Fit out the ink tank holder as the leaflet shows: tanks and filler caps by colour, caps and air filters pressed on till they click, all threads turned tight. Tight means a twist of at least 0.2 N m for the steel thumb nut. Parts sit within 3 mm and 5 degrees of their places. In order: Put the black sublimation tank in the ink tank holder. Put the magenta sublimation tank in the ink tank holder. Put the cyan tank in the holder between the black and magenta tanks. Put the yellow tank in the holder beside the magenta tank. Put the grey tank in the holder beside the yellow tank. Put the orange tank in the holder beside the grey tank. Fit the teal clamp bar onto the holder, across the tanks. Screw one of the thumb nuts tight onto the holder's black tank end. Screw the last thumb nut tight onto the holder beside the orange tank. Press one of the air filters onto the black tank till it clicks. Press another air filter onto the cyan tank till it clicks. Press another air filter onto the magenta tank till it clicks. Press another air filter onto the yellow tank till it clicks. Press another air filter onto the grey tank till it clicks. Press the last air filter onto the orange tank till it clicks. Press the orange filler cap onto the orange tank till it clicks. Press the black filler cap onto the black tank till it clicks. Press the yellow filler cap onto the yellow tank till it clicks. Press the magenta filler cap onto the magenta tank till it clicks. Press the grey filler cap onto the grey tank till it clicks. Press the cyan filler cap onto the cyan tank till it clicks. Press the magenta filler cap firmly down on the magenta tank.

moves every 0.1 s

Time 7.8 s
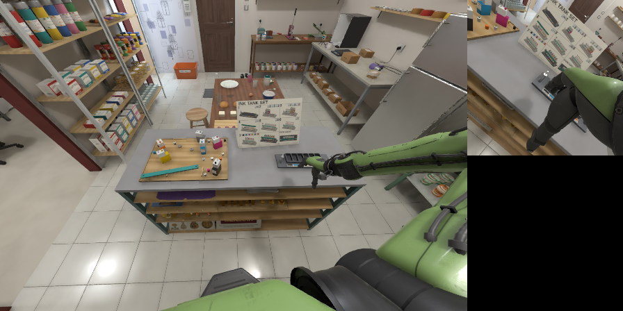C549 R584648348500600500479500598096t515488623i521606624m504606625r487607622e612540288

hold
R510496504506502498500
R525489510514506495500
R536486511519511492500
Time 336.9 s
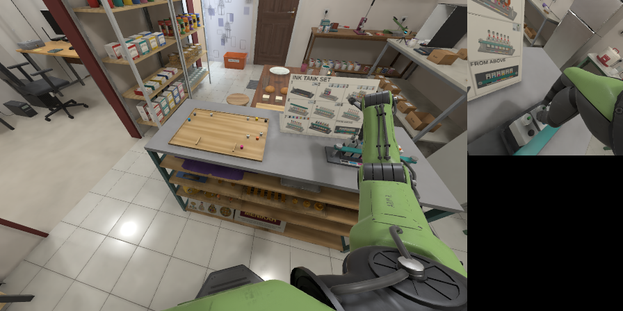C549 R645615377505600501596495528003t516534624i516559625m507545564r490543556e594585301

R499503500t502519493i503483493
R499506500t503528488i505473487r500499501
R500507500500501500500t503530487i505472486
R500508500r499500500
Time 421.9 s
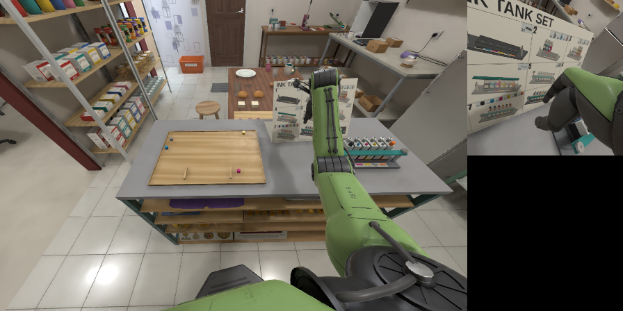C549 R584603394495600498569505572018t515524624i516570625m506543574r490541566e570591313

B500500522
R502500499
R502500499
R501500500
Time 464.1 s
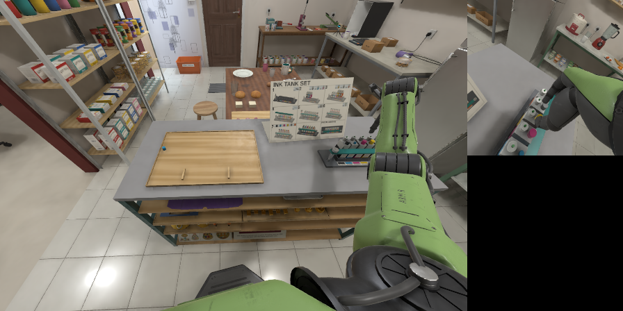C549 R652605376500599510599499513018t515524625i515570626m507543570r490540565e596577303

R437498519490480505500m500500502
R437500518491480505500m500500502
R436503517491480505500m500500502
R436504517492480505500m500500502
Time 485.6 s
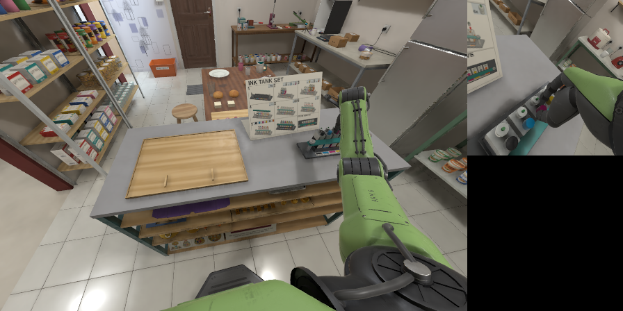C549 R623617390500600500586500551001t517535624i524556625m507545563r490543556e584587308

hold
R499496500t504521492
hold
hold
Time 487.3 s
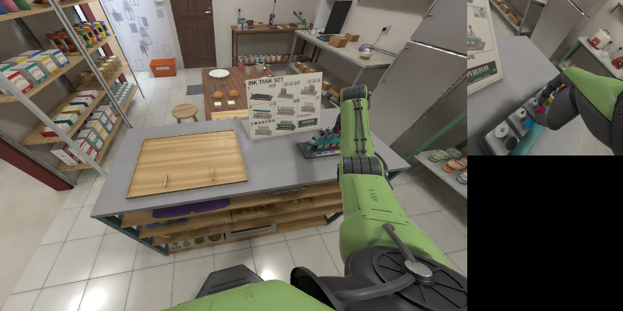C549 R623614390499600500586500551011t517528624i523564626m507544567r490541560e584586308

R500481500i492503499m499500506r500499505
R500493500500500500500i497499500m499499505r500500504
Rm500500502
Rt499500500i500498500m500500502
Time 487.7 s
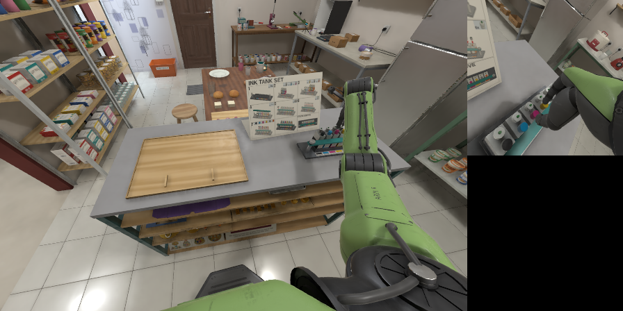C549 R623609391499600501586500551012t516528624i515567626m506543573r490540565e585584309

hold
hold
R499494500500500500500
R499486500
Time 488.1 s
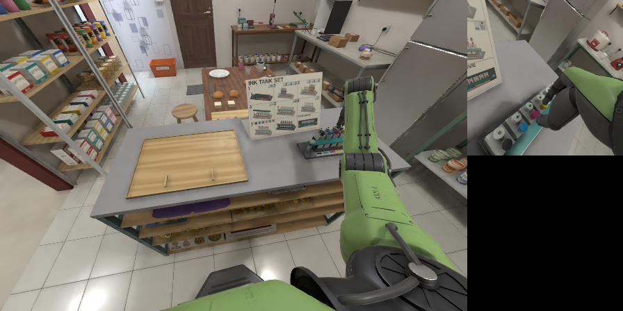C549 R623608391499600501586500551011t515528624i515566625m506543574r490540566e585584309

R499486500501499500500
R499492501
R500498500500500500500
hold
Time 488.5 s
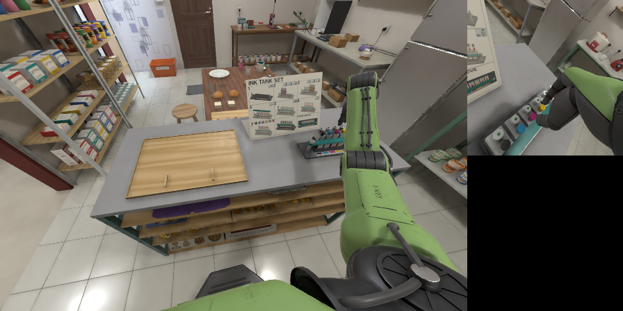C549 R623605391499600502585500552011t515528624i515566625m506543574r490540566e585582309

R500500500
Rt506503501i500504501m500500502
Rt530516496i499524500m499503518r500499509
Rt547535483i504553491m497535548r498511537
Rt544550467i508565476m497588539r495555553
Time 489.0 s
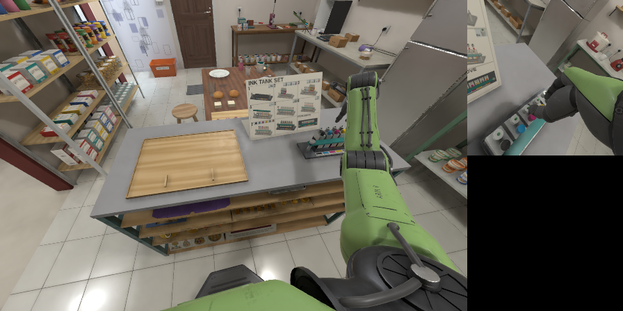C549 R623605391499600501586500552011t535536623i515581626m506544587r490539572e585582309

Rt517556457i507549474m499603506r493597526
Rt490545465i508522484m501573479r494592492
Rt487524481i505508493m501521488r498543484
Rt493508494i502499502m501501499r500510492
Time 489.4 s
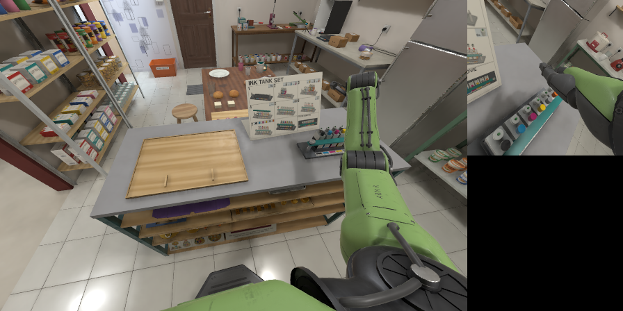C549 R623605391499600501586500552028t558602576i525640601m504649606r482639604e585582309

Rt500492506i494476519m500477514r501491506
Rt495478512i490442528m500426511r502454516
Rt484464512i493421520m501407481r506413495
Rt471456501i498438506m502427454r507417458
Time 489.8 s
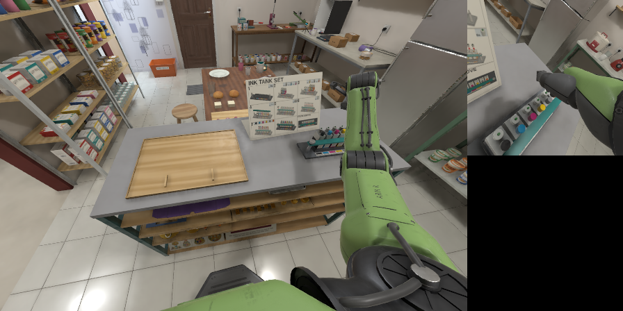C549 R623605391499600501586500552000t554589586i517601625m504595624r484607619e585582309

Rt472463496i500466498m502469460r504453451
Rt482478494m501493482
Rt491489497i500496499m500498493r500499492
Rt496497496m500500495r500500494
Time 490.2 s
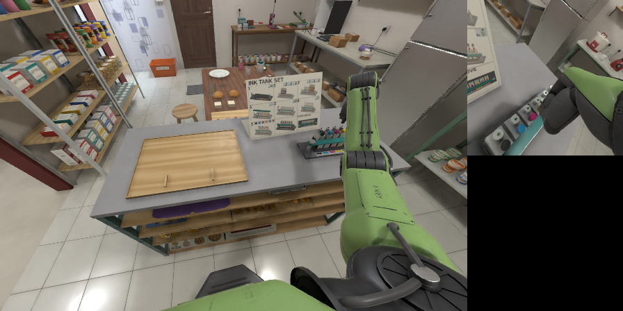C549 R623605391499600501586500552000t524546582i516552626m506544578r490540571e585582309

R500504500t497498498i501496499
R501511499499500500500
R502516499
R503516500499500499500
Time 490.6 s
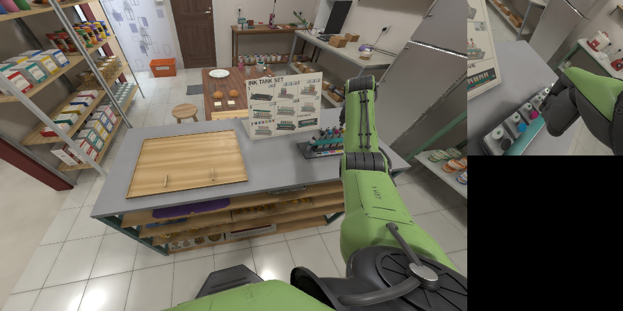C549 R623609390499600500586501552000t521545581i517548625m506544574r490540566e585583309

R502512499
hold
hold
hold
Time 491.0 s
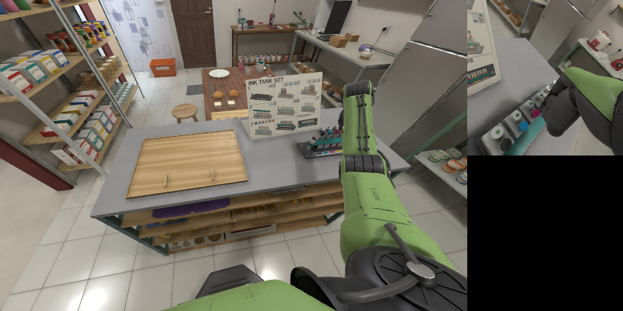C549 R624612390500600500586500552000t521545581i517548625m506544574r490540566e585585308

hold
R498502500
R497505500500501500500
R498506499
R499506500
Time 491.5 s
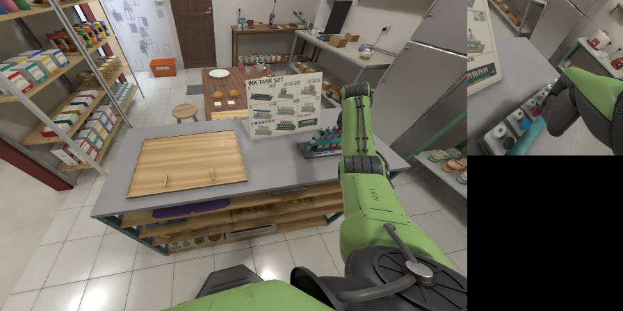C549 R623613390500600500586500551000t521545581i517548625m506544574r490540566e585586308

R499507500
R499507500
R500509500
R500512500
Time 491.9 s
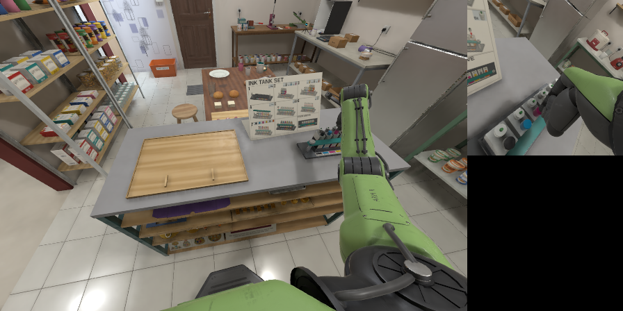C548 R624614391500600501586499551000t521544581i518548625m506544574r490540566e585586308

hold
R499510500i499501500
R499504500
R499497500
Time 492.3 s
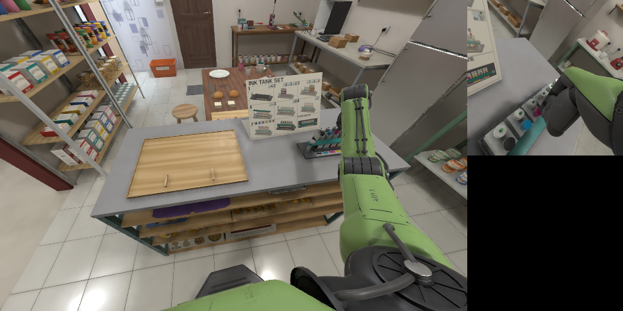C549 R624614391500600501586499551000t521544581i517547624m506544574r490540566e585586308

R499489500i499501501
R500482499500499500500i500499500
R500479499500498500500i500499500
R500481500
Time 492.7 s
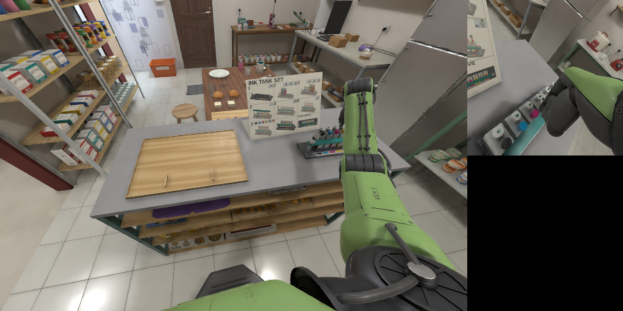C549 R623609390500600500586500552000t521544581i517548625m506544574r490540566e585584309

R500489500
R500496500
hold
hold
Rt500500502i499503501
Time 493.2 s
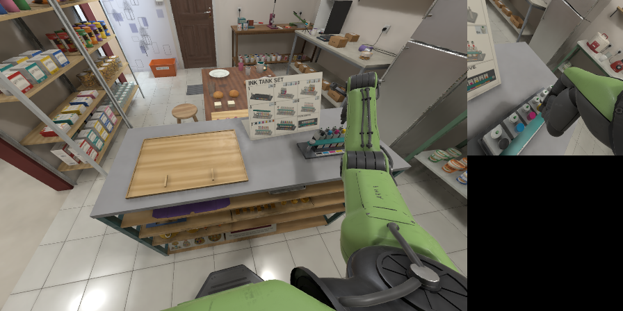C549 R623605390500600500585500553000t521544581i517547624m506544574r490540566e585582309

Rt500499515i498518504
Rt497483537i497538504
Rt495455540i499546500
Rt495446525i500540495
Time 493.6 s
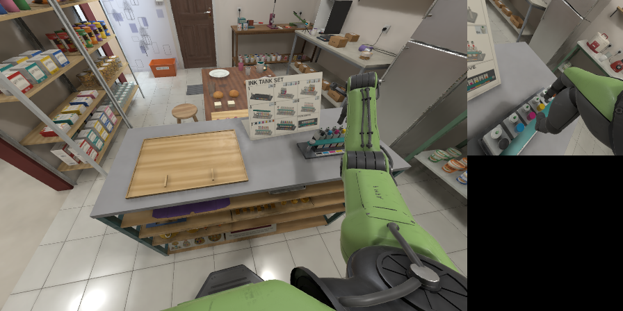C549 R623605390500600500585500553035t517517623i515589628m506544574r490540566e585582309

Rt498461507
Rt499482498
hold
hold
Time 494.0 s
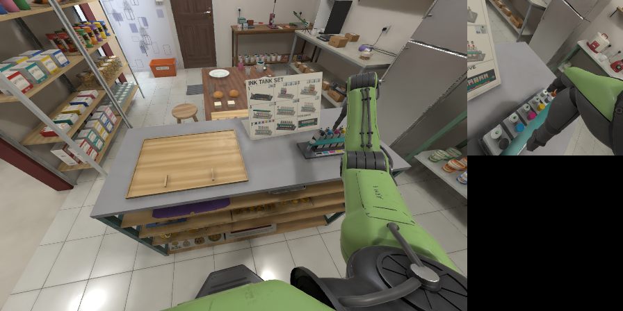C549 R623605390500600500585500553069t515489623i515601625m506544574r490540566e585582309

Rt500505501i500498500
Rt500515501i500490500
Rt500516501i500490500
Rt500512500i500493499
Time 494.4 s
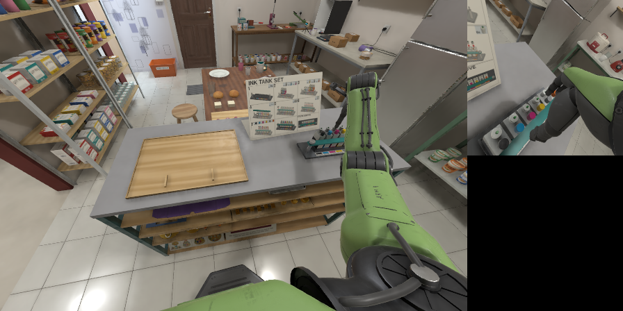C549 R623605390500600500585500553049t515503624i515591626m506544574r490540566e585582309

Rt500512500i500491499
Rt500513500i500489500
Rt500512500i500488500
Rt500510500i500488500
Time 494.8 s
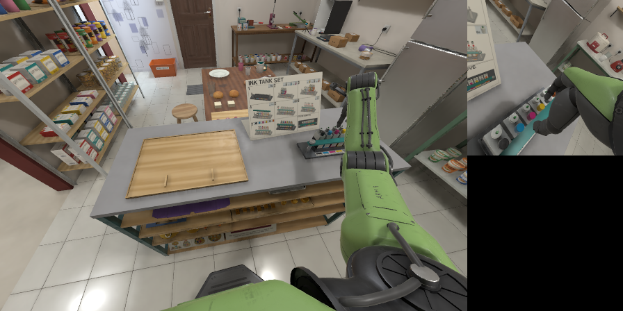C549 R623605390500600500585500553029t515517624i515578625m506544574r490540566e585582309

Rt500509500i500488500
Rt500508500i500489500
Rt500504500i500495500
Rt500503500i500496500
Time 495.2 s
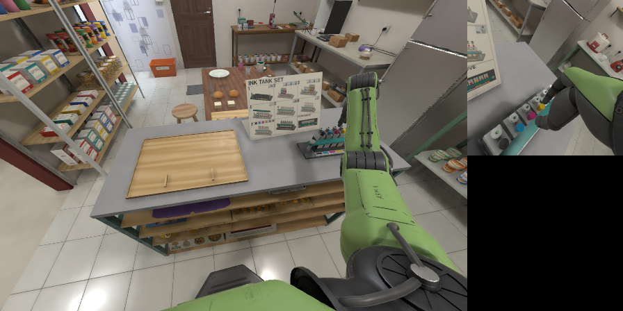C549 R623605390500600500585500553015t515525625i515567626m506544574r490540566e585582309

Ri500497499
Rt501506498i501492498m500500499r500500499
Rt500502500i500498500m500500501r500500501
Rt500505499i500496499m500500499r500500499
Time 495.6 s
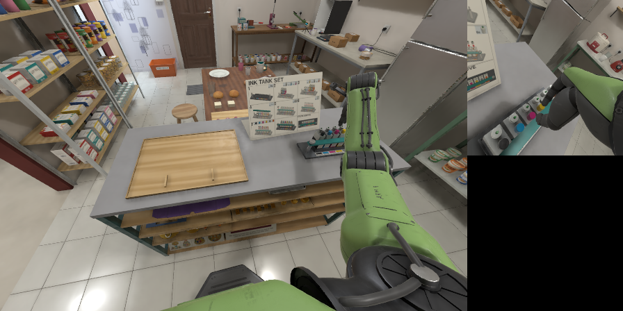C549 R623605390500600500585500553009t515529624i516563625m506544574r490540566e585582309

Rt501509498i501492498m500500497r500500497
R500505500t499499501i499503501m500500501r500500501
R500511500t499496501m500500502r500500501
R501515501m500500502r500500502
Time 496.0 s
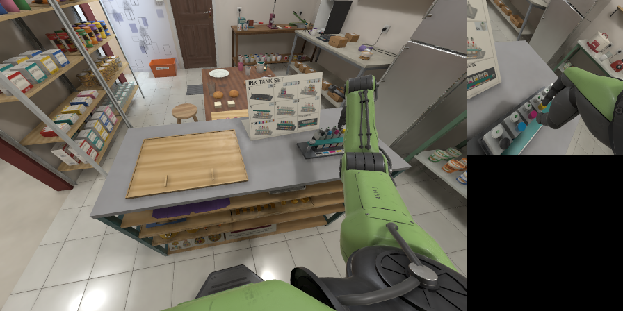C549 R623608390500600500585500552009t515530624i515564626m506544574r490540566e585583309

R501515501500500500500
R500514500t500499500
R499513500500501500500
R500512500
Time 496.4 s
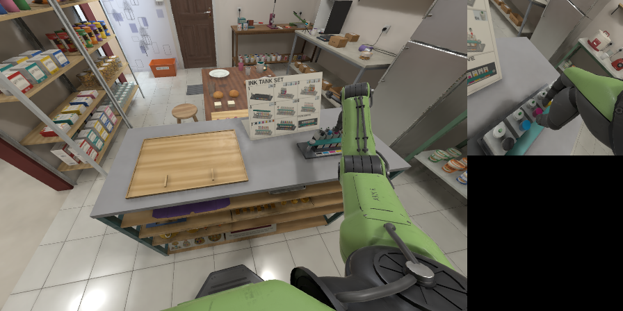C549 R624614390500600500586500552011t515528624i515565626m506544574r490540566e585585308

R500511500
R500507500
R499503500
hold
Rt500502500i500496500
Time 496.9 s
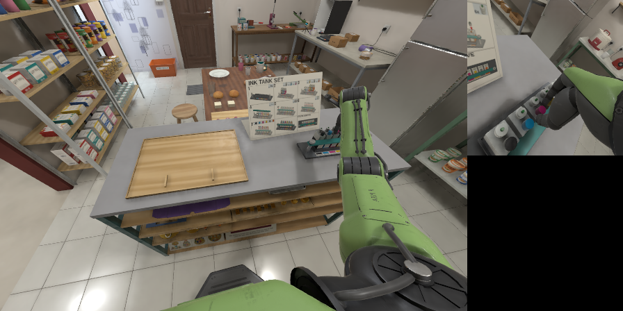C549 R624617390500600500586500552011t515528624i515565626m506544574r490540566e584586308

Rt500505500i500494500
Ri501493500
Rt500504500
Rt501501500i501497499
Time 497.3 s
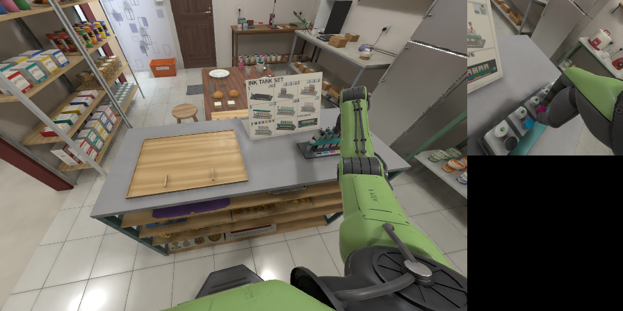C549 R623617390500600500586500552005t515532625i516559626m506544574r490540566e584586308

R500500500t501506498i501492497m500500499r500500499
Rt501511497i501488496m500500497r500500497
Rt501514496i502488496
Rt501514496i502488496m500500497r500500497
